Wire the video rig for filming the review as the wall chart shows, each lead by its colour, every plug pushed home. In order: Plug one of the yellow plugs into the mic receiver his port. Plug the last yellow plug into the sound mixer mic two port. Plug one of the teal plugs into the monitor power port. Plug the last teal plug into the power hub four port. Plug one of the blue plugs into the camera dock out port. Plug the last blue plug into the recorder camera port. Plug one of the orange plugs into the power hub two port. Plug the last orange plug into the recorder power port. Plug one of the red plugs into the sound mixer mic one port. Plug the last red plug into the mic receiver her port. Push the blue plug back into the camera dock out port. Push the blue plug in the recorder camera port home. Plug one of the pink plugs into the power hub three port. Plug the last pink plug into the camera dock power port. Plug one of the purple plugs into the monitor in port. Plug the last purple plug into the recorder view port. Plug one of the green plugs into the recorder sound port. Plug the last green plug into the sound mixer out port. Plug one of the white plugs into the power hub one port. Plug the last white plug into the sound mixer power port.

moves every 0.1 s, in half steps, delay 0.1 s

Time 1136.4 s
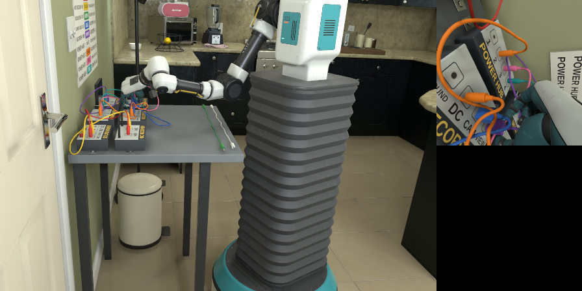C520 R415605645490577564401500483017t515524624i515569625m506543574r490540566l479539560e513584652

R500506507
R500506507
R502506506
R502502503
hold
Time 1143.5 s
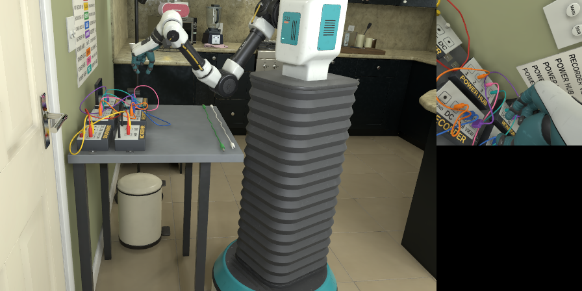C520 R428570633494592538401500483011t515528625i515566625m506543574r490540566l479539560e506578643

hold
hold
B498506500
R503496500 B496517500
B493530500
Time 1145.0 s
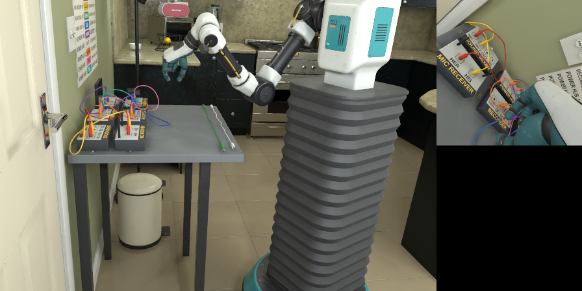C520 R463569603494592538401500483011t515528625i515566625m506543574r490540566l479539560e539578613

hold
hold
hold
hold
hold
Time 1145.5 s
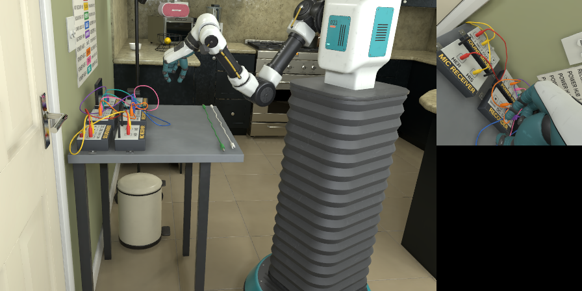C520 R462570603494592538401501483011t515528625i515566625m506543574r490540566l479539560e540578612

hold
hold
hold
R513502498492500499500
R526506491483500498500
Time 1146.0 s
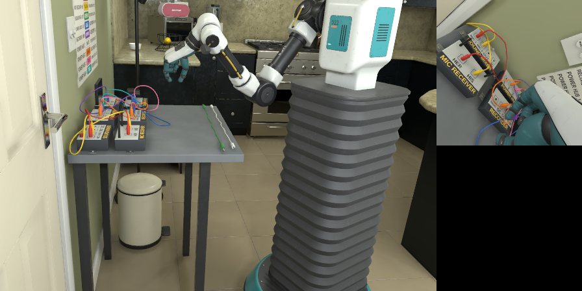C520 R463570602494592538401500483011t515528625i515566625m506543574r490540566l479539560e541578612

R537510489475500497500
R543514487471500495500
R549518488466500495500
R550520487462502493500
R552522486460502493500
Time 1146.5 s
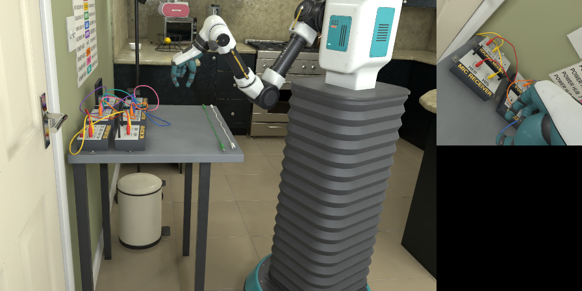C520 R471573599497598518401500483011t515528625i515566625m506543574r490540566l479539560e545582618

R554522485460500493500
R555522483461500495500
R555522483461500495500
R555524483460500493500
R554524485460500493500
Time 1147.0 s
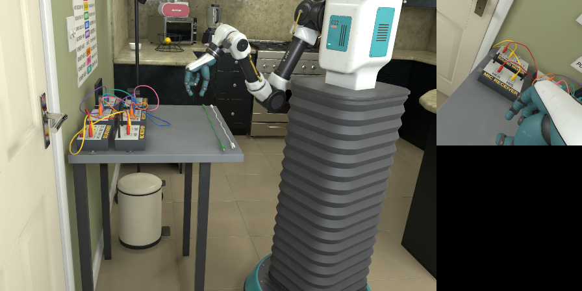C520 R484580595502599485401499484011t515528625i515566625m506543574r490540566l479539560e555588636

R554524485460500493500
R552526483460500493500
R554526482460500493500
R553528480460500493500
R553536480461500495500
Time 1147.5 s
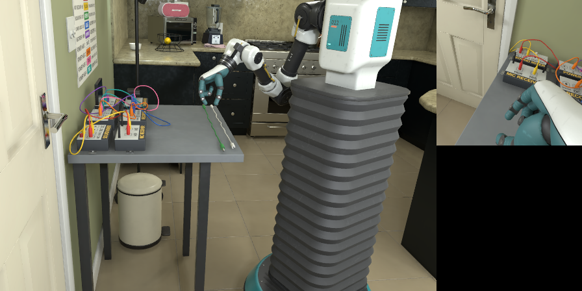C520 R497586590507588453401500484011t515528625i515566625m506543574r490540566l479539560e569586663

R551548481462500493500
R542566486468502494500
R532584489476502495500
R518590491486500498500
R508584494
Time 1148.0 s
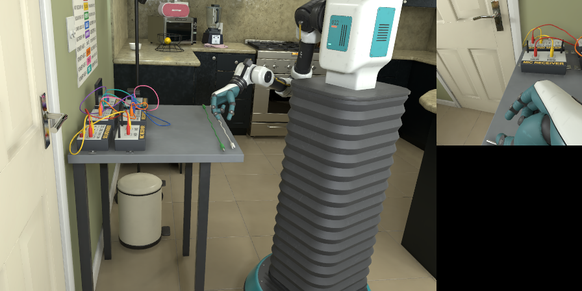C520 R508599586511570430401500485011t515528625i515566625m506543574r490540566l479539560e590583672

R500570497498500501500
R499552498
R500528497
hold
R500498497500500500500
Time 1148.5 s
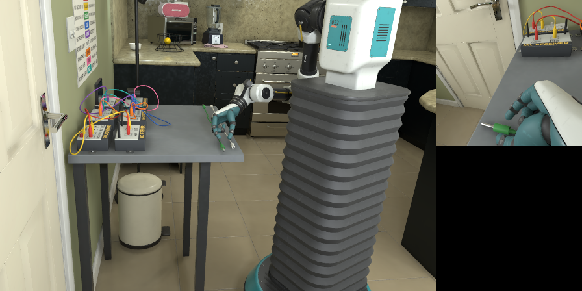C520 R509615585511568428401500484011t515528625i515566625m506543574r490540566l479539560e596585667

hold
hold
R496508491
R491520484502502499500
R491524482
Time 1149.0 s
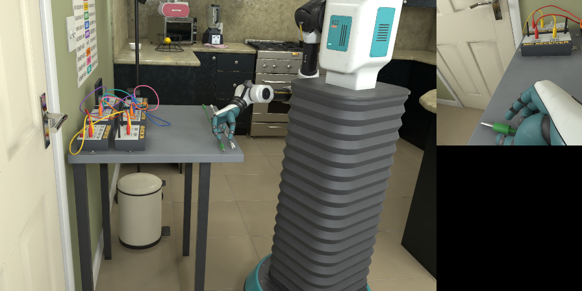C520 R509616585511568428401500484011t515528625i515566625m506543574r490540566l479539560e596585667

R495520486
R497516492
R498512497
R499510498
R502510499
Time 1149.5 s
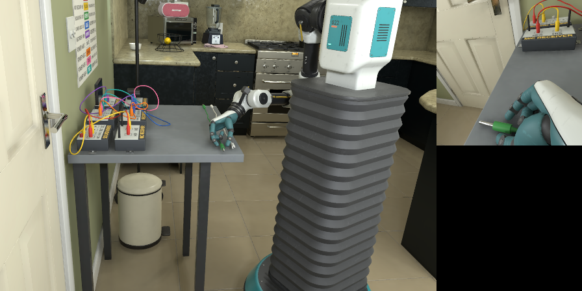C520 R508621583511568428401500485011t515528625i515566625m506543574r490540566l479539560e596587662

hold
hold
hold
Rt498505499i500496500
Rt499505500
R500504497t499505500i500496500
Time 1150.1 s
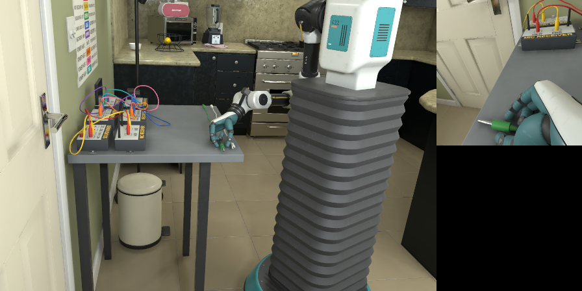C520 R508622583511568428401500485009t516530624i515564625m506543574r490540566l479539560e596587662

Rt499504500i500496500
Rt498505500i500496500
Rt498505500i500495500
Rt498501500i500498500
Rt499506498i501494498m500500499l500500499
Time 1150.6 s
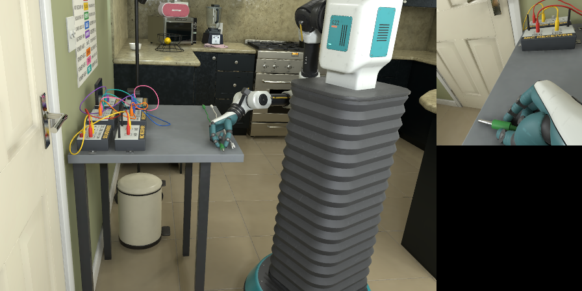C520 R507622583511568428401500485003t517535625i515561626m506543574r490540566l479539560e596587662

Rt500511496i502490496m500500497r500500497l500500498
Rt500514494i502487495l501500497
Rt499514495m500500497r500500497
Rm500500497r500500497l501501497
Rm500500497r500500497
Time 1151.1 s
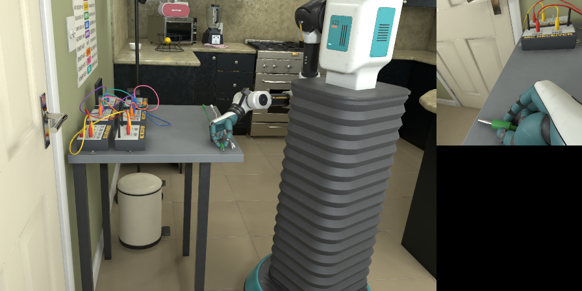C520 R508622583511568428401500485001t517536624i516559625m506543571r490540563l479539557e596587662

R502498499
R502494499m500500497r500500497l500500498
R500490497
R500486497t500509497i501492497m500500497r500501497l500500498
R500482497t501506499i501495499m500500497l500501499
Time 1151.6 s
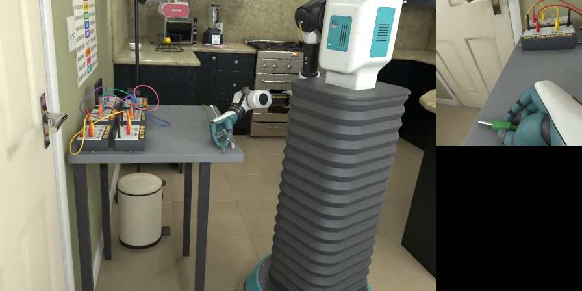C520 R508621583511568428401500485001t515536624i516559625m507544567r490540559l479540553e596587662

R500480497m500501498r499502500
Rm500501500
Rl500500501
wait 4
R498500497
hold
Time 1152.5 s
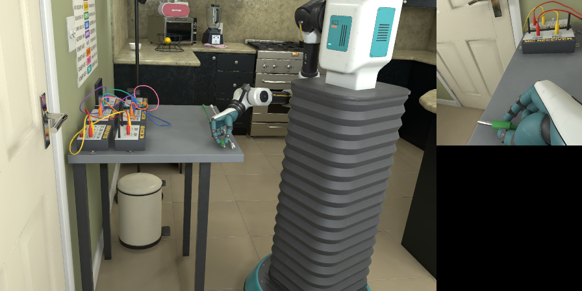C520 R508618583511568428401500485002t516536625i516560626m507545565r490542558l478541553e596587662

hold
hold
R494474499503502500500
R487450500504502502500
R477430500508500501500
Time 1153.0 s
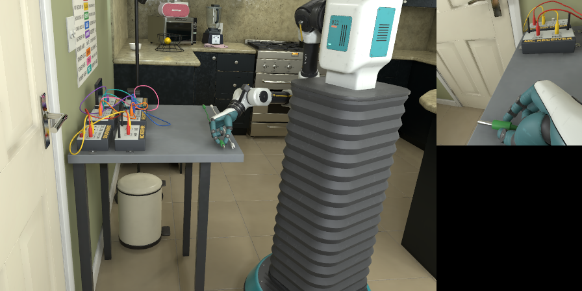C520 R507616583510569428401500486002t516536625i516560626m507545565r490542558l478541553e595587663

R467426500514500502500t502506498i500494498m500500501
R453422501520500503500
R441426502525500503500
R430432503531502504500t501507498i501493498
R424442502535502506500t501506498i501494498
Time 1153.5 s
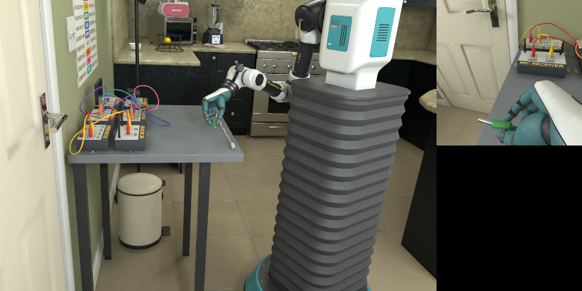C520 R498600584509578437401500486002t517535625i516560625m507545566r490542558l478541553e581588662

R421446502538502507500
R420448503539502505500t501508498i501493498
R421452505539502505500t500509497i501492498m500500499r500501499l500500499
R422456506538502507500t500510497i501491498m500500498r500501498l500501499
R430462510538502507500t501511496i502489496l500501498
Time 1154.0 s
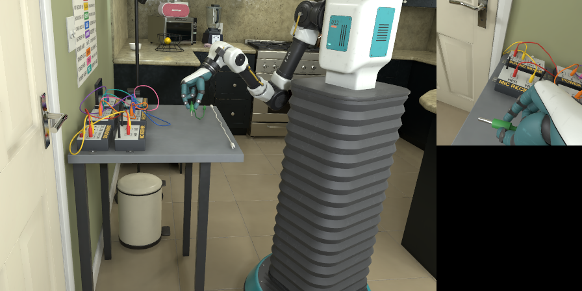C520 R478588586504593464401500488002t517536624i516560625m507545566r490542558l478541553e556588643

R432468513538502507500t501512496i502487496m500500498
R436474515536502505500t501513496
R437478520536502505500r500501499
R441482522536502508500
R444486525536500508500
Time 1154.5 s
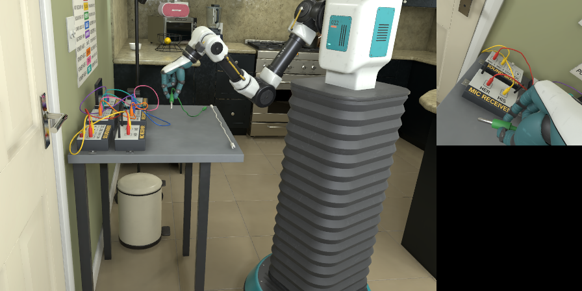C520 R460581591500600494401499489001t517536624i516560626m507545563r490543556l478542551e541581626

R445490524536500508500
R445490527535502506500
R447490525535502506500
R445490527536502508500
R445492527536502508500
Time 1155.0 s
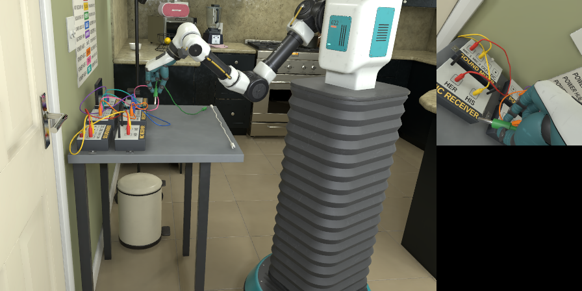C520 R445579599495597524401497490001t517536624i516560626m507545563r490543556l478542551e533574617

R447492525535502506500
R446496528533502507500
R449504531530500507500
R451516535528500507500
R455524537524500505500
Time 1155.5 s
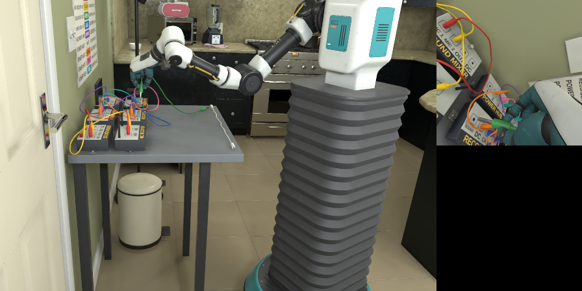C520 R430579608491584553401496490001t517536624i516560626m507545563r490543556l478542551e526567613

R464530535521502504500
R470532533515500504500
R477534525512500503500
R482536519510500503500t499508498i501490497
R490540513507500502500t499505499i501494498
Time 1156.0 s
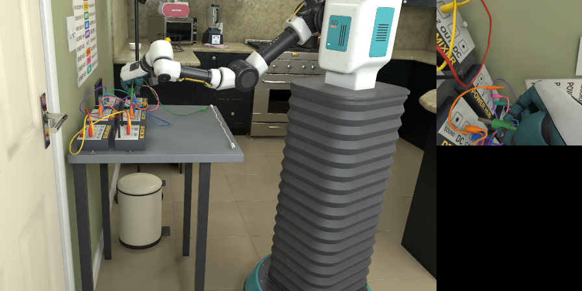C520 R421586616490576564401495490001t517536624i516560626m507545563r490543556l478542551e524565614

R496538508t499505498m500500502r500499501l501500501
R501536504r500499502l501499502
R503532500
R504520499
hold
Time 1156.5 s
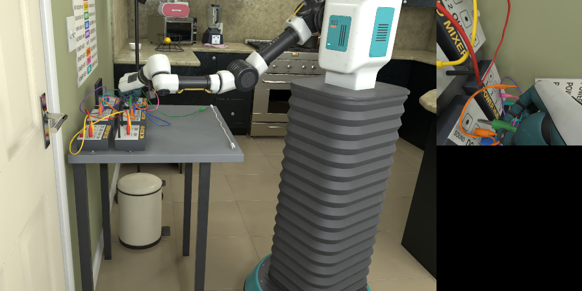C520 R419596618489574567401495490002t516535624i516560625m507544565r490542558l478541553e524565614

hold
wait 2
Rm500500501r500500501
R506494501
R507492502
hold
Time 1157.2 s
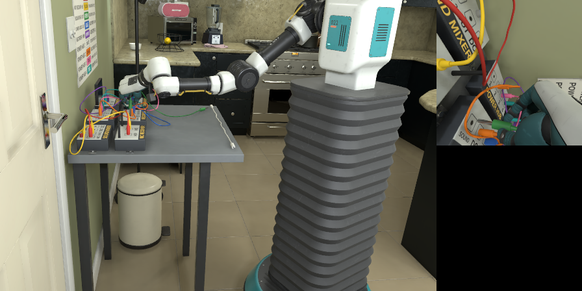C520 R419597618489574567401494490002t516535624i516560625m507544565r490542559l478541553e524565614

hold
hold
R503498500503500500500t501508498i501493498
Rt502512496i502489496r500500499
R502498499503500500500t501513496i502488496m500500499r500500498l500501499
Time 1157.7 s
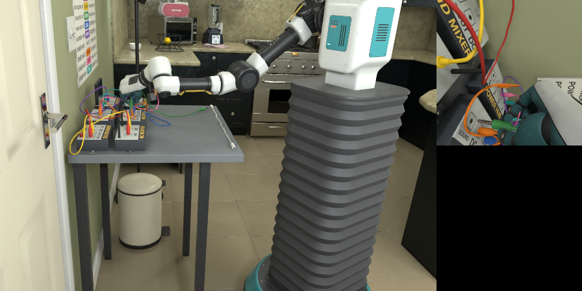C520 R420597618489573567401494490002t516535624i516560625m507544565r490542559l478541553e524566615

R502498499503500500500m500500498r500501498
R504500499503498500500r500501498l500501499
R504500499503498500500
R503500500504500499500
R503500500504500499500
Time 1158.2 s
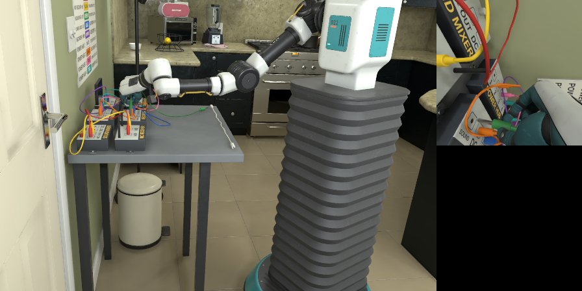C520 R420597618488572569401495489001t517536624i516559625m507545564r490543557l478542552e525566614

hold
R504498499503498500500
R503498500
R503500500503500500500
R502500499503500500500
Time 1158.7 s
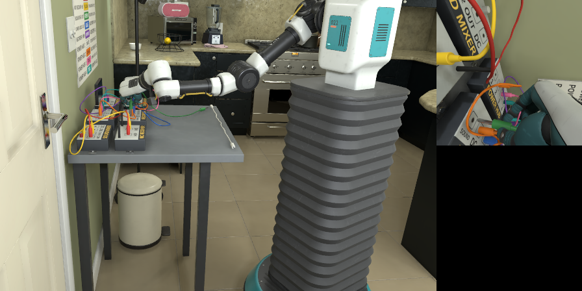C520 R420598619488570571401495488001t517536624i516559625m507544564r490543556l478542552e524565614

R502500499506500501500
hold
R504498499503498500500
R504498499503498500500
hold
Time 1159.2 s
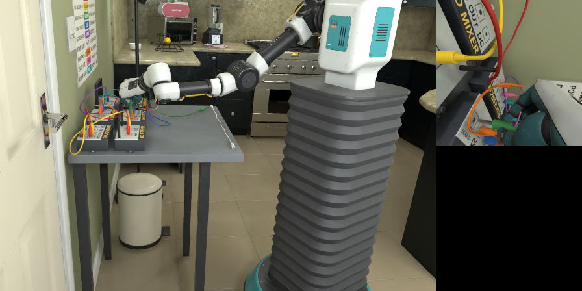C520 R419599619488568573401496488001t517536624i516559625m507544564r490543556l478542552e524565613

R503498500503500500500
hold
hold
hold
R503496498500500497500
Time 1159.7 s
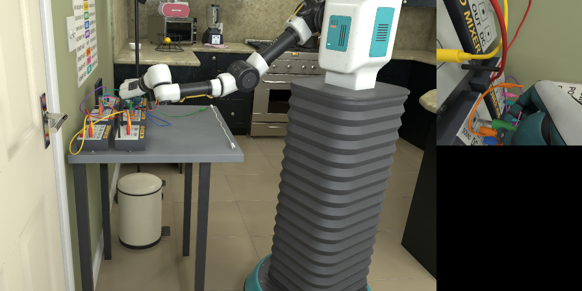C520 R419599619488566574401496487001t517536624i516559625m507544564r490543556l478542552e524565613

R503498498500498497500
R503500498500498497500
R504504499
R503504500
R503506500
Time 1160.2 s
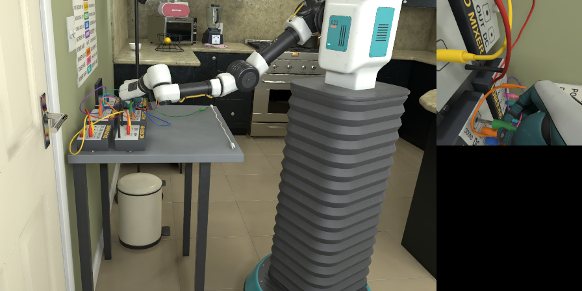C520 R420600618488567574401498486001t517536624i516559625m507544564r490543556l478542552e524565613

R503506500
R503506500
R504506499
R504504499
hold
